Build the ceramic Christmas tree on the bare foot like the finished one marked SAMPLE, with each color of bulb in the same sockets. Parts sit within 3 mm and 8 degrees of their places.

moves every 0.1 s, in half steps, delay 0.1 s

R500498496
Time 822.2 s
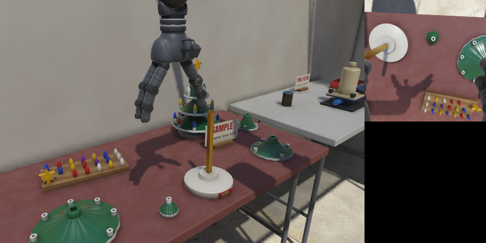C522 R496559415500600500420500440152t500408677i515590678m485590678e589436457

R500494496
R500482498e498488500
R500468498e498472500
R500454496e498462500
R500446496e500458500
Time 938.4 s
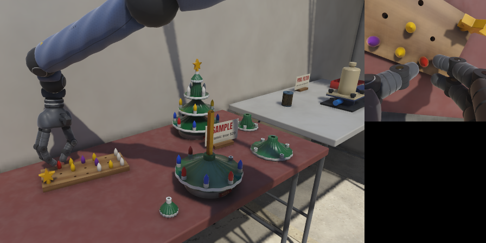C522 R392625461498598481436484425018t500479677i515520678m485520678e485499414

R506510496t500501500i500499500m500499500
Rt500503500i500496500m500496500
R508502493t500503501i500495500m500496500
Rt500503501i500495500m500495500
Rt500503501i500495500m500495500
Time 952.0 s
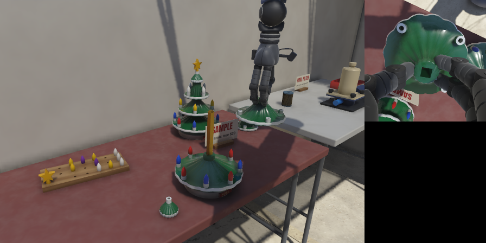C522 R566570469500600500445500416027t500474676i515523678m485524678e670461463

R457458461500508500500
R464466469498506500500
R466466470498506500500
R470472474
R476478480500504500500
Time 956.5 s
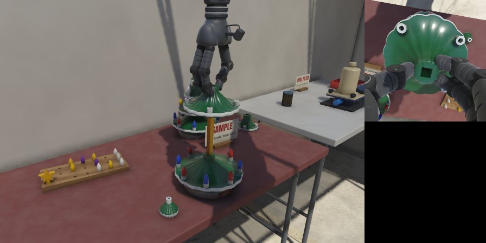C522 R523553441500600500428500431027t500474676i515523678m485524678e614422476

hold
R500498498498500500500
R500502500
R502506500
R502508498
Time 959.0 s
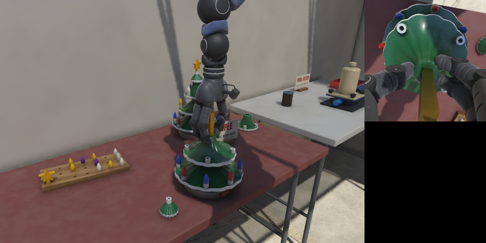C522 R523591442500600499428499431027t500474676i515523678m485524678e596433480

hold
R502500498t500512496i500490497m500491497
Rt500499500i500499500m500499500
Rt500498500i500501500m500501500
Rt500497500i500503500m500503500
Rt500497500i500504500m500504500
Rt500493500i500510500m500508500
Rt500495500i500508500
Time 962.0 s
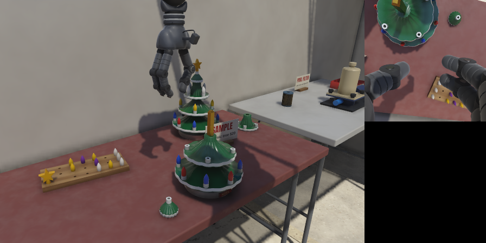C522 R495557450501600493430495428046t500465677i515534679m485534678e586413474

R504494504
R506492504502502502500
R506492506
R506494506e504500500
R507494508500502500500e504498500
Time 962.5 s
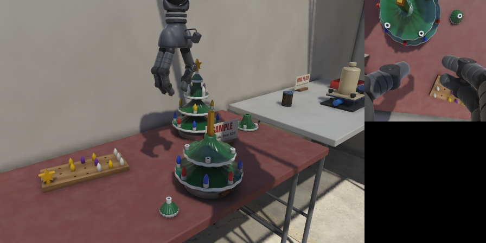C522 R497556452500600493430495429046t500465677i515534679m485534678e589413474

R509492509500504500500e510500501
R511490511502504500500
R511490511
R511492511502502500500
R511492513500504502500e516502501
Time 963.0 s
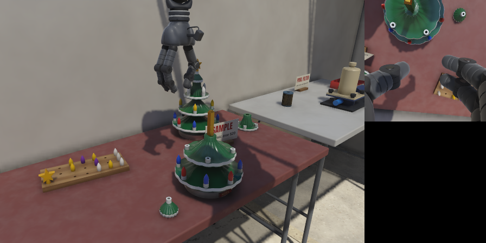C522 R499555456500600494428496431046t500465677i515534679m485534678e592413474

R513490513500504502500e518502501
R513488515502504500500e518504503
R515490515502504500500e518504503
R515490515502504500500e516502501
R515490517502504500500e522502502
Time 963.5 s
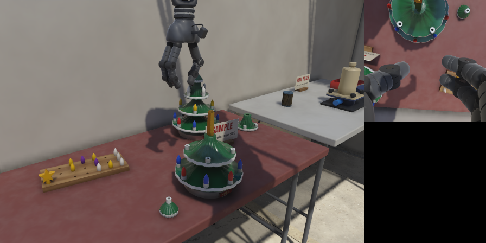C522 R502553461499600495425495434046t500465677i515534679m485534678e598413474

R517490517502506502500e524506502
R517490517e524504502
R519490517500504500500e518504501
R519490517500506500500e520506501
R519492517502506500500e524508502
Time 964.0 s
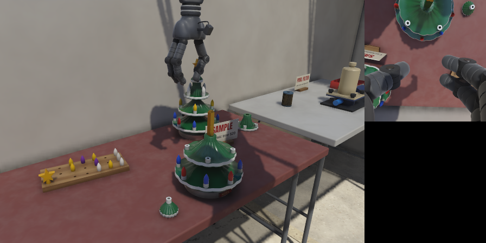C522 R507551466497600495422495437046t500465677i515534679m485534678e605413474

R519492517502506502500e524510502
R519492517500506502500e526510502
R521492516500506500500
R521492516500506500500
R521494514
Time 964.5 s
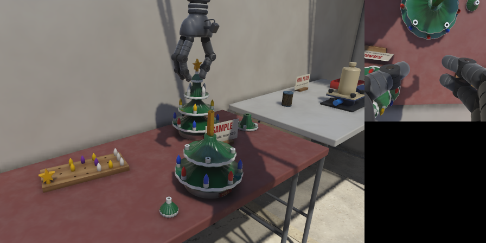C522 R512550471496600495419494442046t500465677i515534679m485534678e613415474

R521496514500506502500e526514502
R521496514500506502500
R521496512500506500500
R521498510498506500500
R521500510498506502500
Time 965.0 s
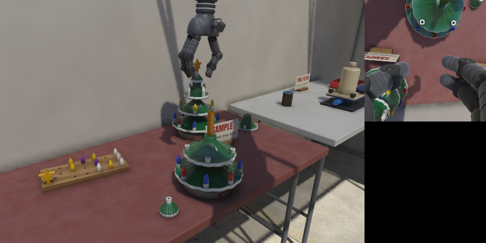C522 R517550475495600495416493446046t500465677i515534679m485534678e621418474

R521500508498504502500
R521500506498504500500e522522502
R519502507498506500500e520524503
R518504505498506500500e524530504
R516504503498504502500e520526503
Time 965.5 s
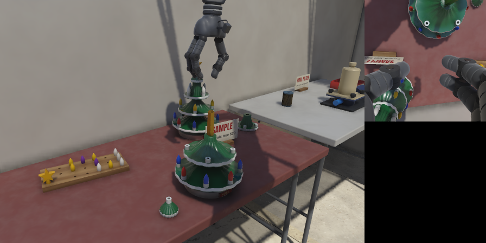C522 R521551478493600493414490450046t500465677i515534679m485534678e627422474

R516506501498504502500e520528503
R516506501498504500500e522534504
R514506499496504500500e518534505
R512508499496504500500e516534505
R510510497496504502500e516534503
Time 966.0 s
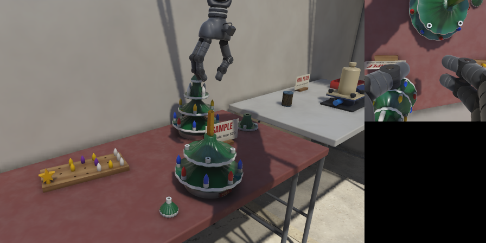C522 R525554478491599490412488454046t500465677i515534679m485534678e634430475

R508510495e516534503
R508510493496502500500e512538505
R505510492496502500500e510538505
R505512492496502500500e508534503
R503512488496502502500e508534501
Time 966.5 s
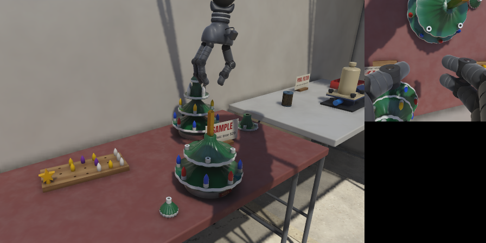C522 R526558477490599486411485456046t500465677i515534679m485534678e637438475

R499510488496502502500e508538503
R497510488496500502500e502538504
R497512486496500500500e502536506
R497512482496500500500e498538504
R491508483496500500500e494534504
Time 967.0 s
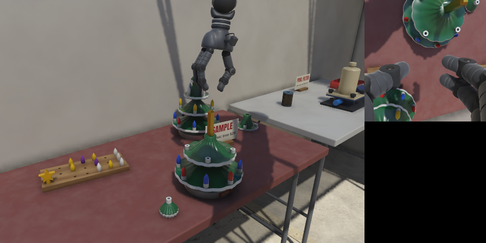C522 R525561475488598483411482457046t500465677i515534679m485534678e639446476

R491512481494498500500e496536506
R489510483e496534506
R487510483496498502500e492532505
R488512479496498500500e488534505
R487506481496498500500e488528505
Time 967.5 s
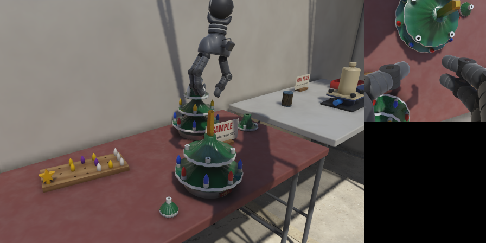C522 R522565470488597478412479457046t500465677i515534679m485534678e637455477

R482506479496496500500e484528507
R482508477496496500500e482528505
R482504479e482524503
R480504479498496502500
R478502480498496502500
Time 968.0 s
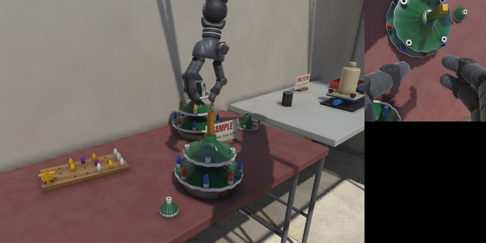C522 R517567465488596475414477455046t500465677i515534679m485534678e633461478

R478502478496496500500
R478500478498494500500
R478500480498494500500
R478498478498494500500e476516506
R478496480e474498506
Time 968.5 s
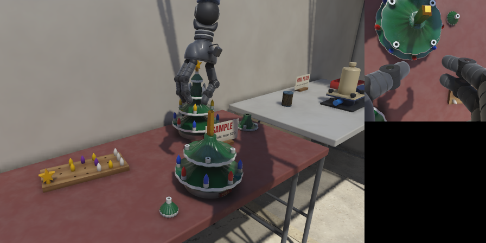C522 R511569461489595472416476452046t500465677i515534679m485534678e627468479

R474494478500494500500e470496506
R468496474500492500500e460502507
R466494472500492500500
R462488475500490500500
R464488477500492500500
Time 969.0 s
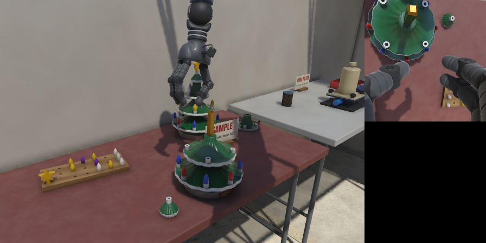C522 R505568457490595471418476448046t500465677i515534679m485534678e620469481

R472490480502494500500e466502505
R481490483502494500500e470494504
R479486484502494500500e472498502
R481486485502494500500e474500502
R481488487502494500500e474498502
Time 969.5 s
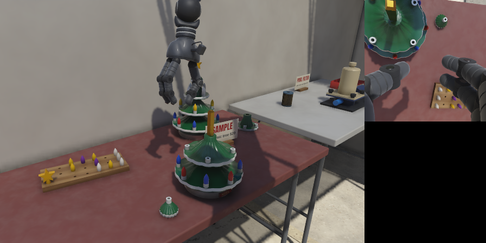C522 R499566453492596472421476443046t500465677i515534679m485534678e613469481

R479486488502494500500e472494502
R479486488502494500500e470496502
R481484489502494500500e472494502
R483484491504496500500e474494502
R483484491504496500500e472494502
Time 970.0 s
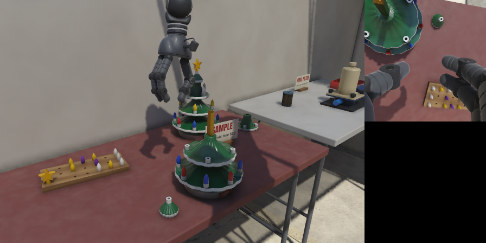C522 R493563451493596474424478438046t500465677i515534679m485534678e605467482

R485484491504494500500e472492502
R485482491504494500500e474488502
R485482493504496500500e476486502
R485482493504496500500e476490502
R488482495504496500500e478490502
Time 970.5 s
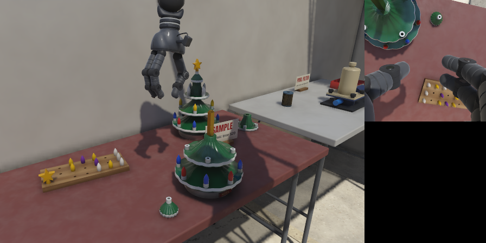C522 R488559450495597476427480434046t500465677i515534679m485534678e599463482

R490484497504496500500e482490501
R490484497504496500500e482488501
R488482495504496500500e480488501
R488480497e482486501
R490484497504498498500e480488497
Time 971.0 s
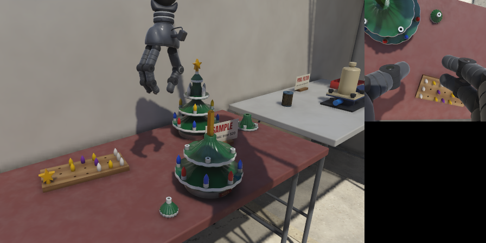C522 R485555450496598479429483431046t500465677i515534679m485534678e594460482

R492484499504496498500e482486501
R492484499504496500500e488490501
R492480499504498500500e490488501
R496484496504498500500e486490497
R496486498504498500500e488490497
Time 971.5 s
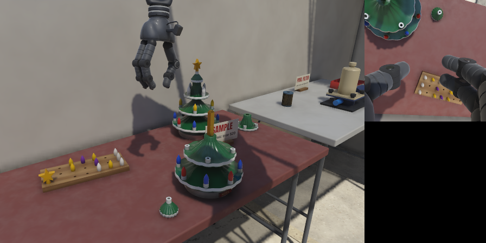C522 R483552450498598482431486429046t500465677i515534679m485534678e590456482

R494486498504498500500e486488497
R496488498e488496497
R494482498502498500500e488490497
R496486500502498500500e492490499
R496488498504498500500e490494499
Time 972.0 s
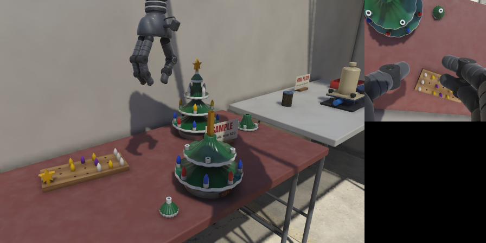C522 R481549451499599485432488428046t500465677i515534679m485534678e588453482

R498488498e492494499
R498490498502498500500e494492498
R498490500
R500492498502500500500
R500490498502500500500
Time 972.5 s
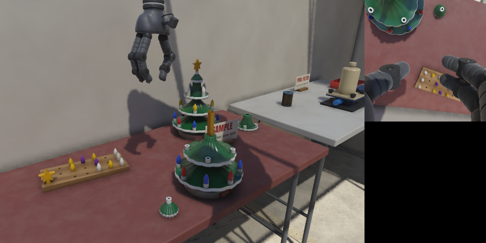C522 R480547451499599486433489427046t500465677i515534679m485534678e586451481

R500492498
hold
R502494498
hold
R502496496
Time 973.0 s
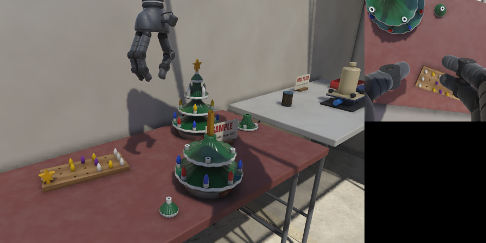C522 R480546452499599487433489427046t500465677i515534679m485534678e586451481

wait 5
R504496498
hold
hold
hold
R484514497t500507500i500491499m500492500e478488496
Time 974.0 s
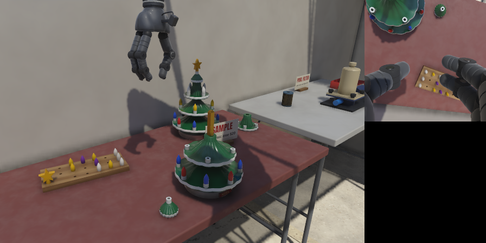C522 R480546452499599487433490427046t500465677i515534679m485534678e586451481

R462532499t500512500i500487499m500488500e457480493
R440550500t500512500m500488500e435478489
R428564501t500505499i500496499m500496499e423492486
R422570502498500502500t500502500i500498500m500497500e421506484
R420572502t500506498i500496499m500495498
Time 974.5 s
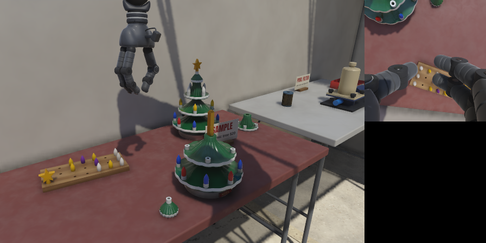C522 R464561453500599486433489427023t500477676i515522677m485522678e568447478

R422572504t500513496i500491498m500490497
R422572502500500504500t500501500i500499500m500499500
R420570502498500504500t500503499i500497499m500497499
R420570500t500493503i500504502m500504502
R420572500e411542463
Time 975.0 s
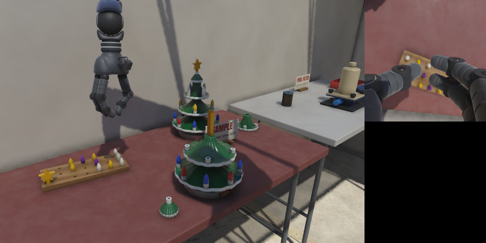C522 R443581454499599484433487427012t500483675i515517677m485517677e546456472

R420572502500502504500e415550460
R420570502498502504500e417558456
R422572502
R420574502
R420572502500500504500
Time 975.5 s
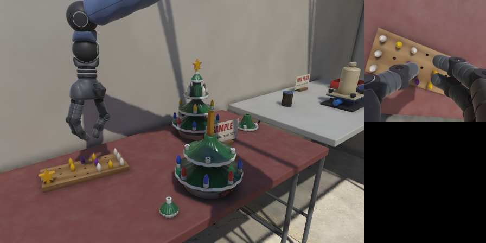C522 R421600456498598482433486427019t500479677i515520678m485520678e522468459

R426572500
R434568501
R454556499500502502500
R476542498
R494522498
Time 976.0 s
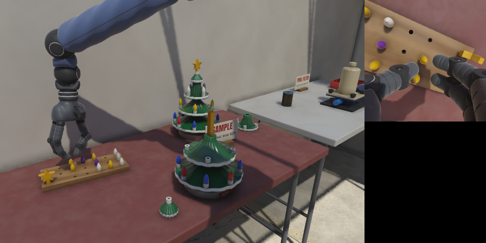C522 R406617457498598481433484428019t500479677i515520678m485520678e505483443

hold
hold
hold
R502510496
R502524494
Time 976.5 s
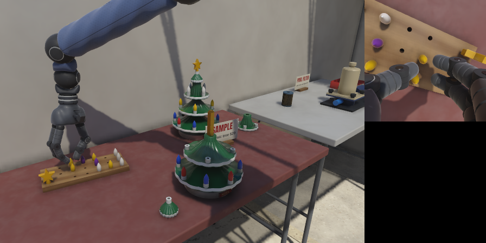C522 R406619457497598481433484428019t500479677i515520678m485520678e504484442

R502532494500500502500
R502528496t500501500i500499500
R506520500t500504499i500497499m500498499
R504508498t500501500i500499500m500500501
Rt500502499i500498499m500498499
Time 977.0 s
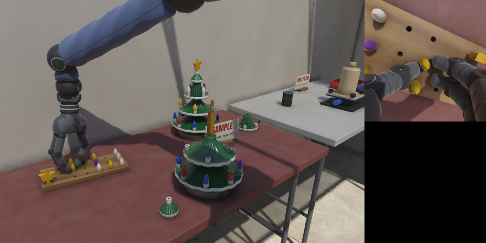C522 R406626457496598481433484428015t500481676i515518678m485519678e503489440

R502502496t500504499i500496499m500496499
Rt500508498i500493498m500493498
Rt500506498
Rt500505499i500495499m500496499
Ri500495498m500497499
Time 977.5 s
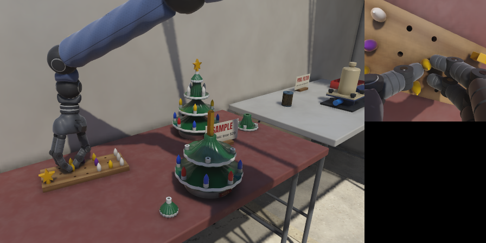C522 R406626457496598481433484428005t500486674i515515677m485513676e503489440

R502492496i500494498
R502472496t500504499
R504448498m500499500e499470510
R520428497i500495499
R542426493t500502499m500501501
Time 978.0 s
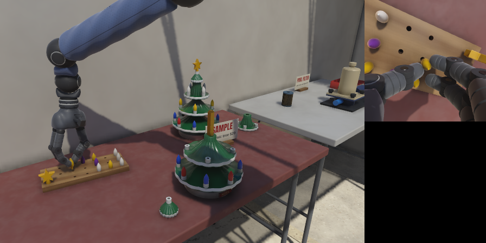C522 R407618456496598482433484428004t500487675i515515677m485511676e507482446

R572436495t500503499m500500501
R594450491t500504499i500494498m500499500
R608464490t500505498i500493498m500498499e591474569
R607468488e591474559
R609470488t500506498i500492498m500498500e592478553
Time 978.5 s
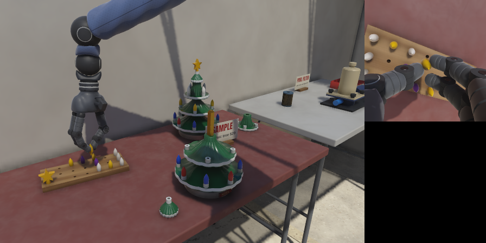C522 R431606454495598482433484428003t500487675i515515678m485510676e533471465

R610468490
R612472490m500499500
R610470490t500506498i500491497m500499500
R610470490e591484533
R610472490
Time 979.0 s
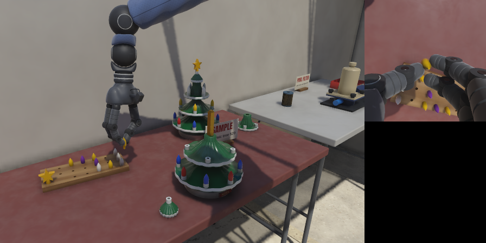C522 R459598451495598482433484428002t500487676i515515678m485508676e561465477

R609472488
R609470488
R610470490
R610472490
R606474490e597490509
